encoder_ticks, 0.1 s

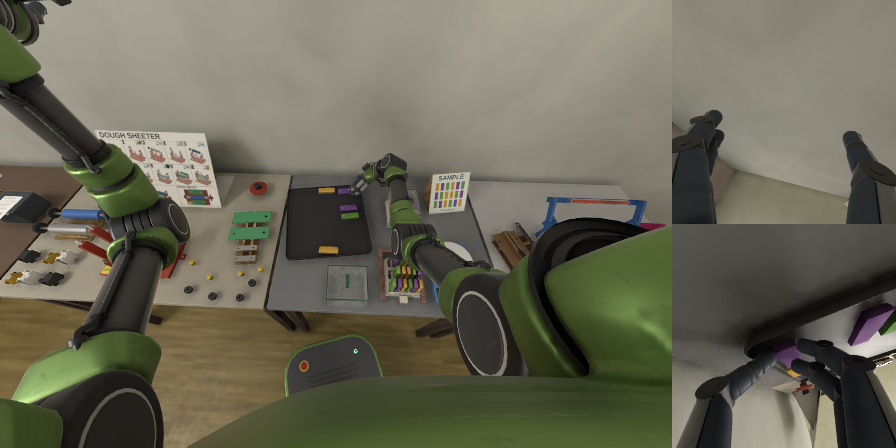R joints 15 37 52 31 -54 -165, 747 -254 23, 10 64 -76, -91 37 19, 18, tips 0 -17 144, 12 22 146, -12 14 145. L joints 11 63 114 -4 -110 -7, 714 346 728, 94 17 28, 26 16 -95, 126, tips 0 75 145, 12 -74 147, -12 -74 147. Torso joints 589. Base. Head -14 57. Camera 103 -17 781, 53 -13 -84, -24 -97 0
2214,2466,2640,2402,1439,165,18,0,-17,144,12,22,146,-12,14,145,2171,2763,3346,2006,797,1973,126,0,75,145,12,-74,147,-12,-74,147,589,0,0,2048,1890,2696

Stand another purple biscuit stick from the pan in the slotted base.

2211,2462,2665,2384,1421,182,3,0,-13,143,12,13,144,-12,14,145,2171,2763,3346,2006,796,1973,126,0,75,145,12,-74,147,-12,-74,147,589,0,0,2048,1892,2696
